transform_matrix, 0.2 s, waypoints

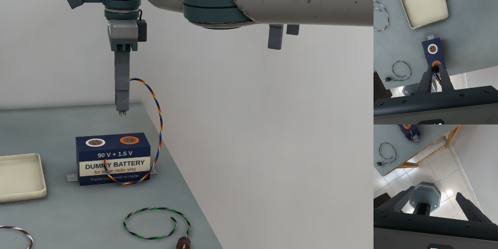R 509 -119 288, 0 0 -100, 0 -100 0, 128. L 770 67 159, 0 0 -100, 56 -83 0, 21. Camera 252 971 541, 36 -85 -38, -91 -40 4
right matrix: 1.000 0.000 -0.002 0.509 0.000 -1.000 0.000 -0.119 -0.002 0.000 -1.000 0.288; gripper: 0.128
left matrix: 0.831 0.556 0.001 0.770 0.556 -0.831 -0.003 0.067 0.000 0.003 -1.000 0.159; gripper: 0.021

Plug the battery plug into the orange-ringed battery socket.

right matrix: 1.000 0.000 -0.001 0.509 0.000 -1.000 0.000 -0.119 -0.001 0.000 -1.000 0.288
left matrix: 0.449 0.893 -0.007 0.759 0.893 -0.449 -0.004 0.060 -0.007 -0.004 -1.000 0.147; gripper: 0.000
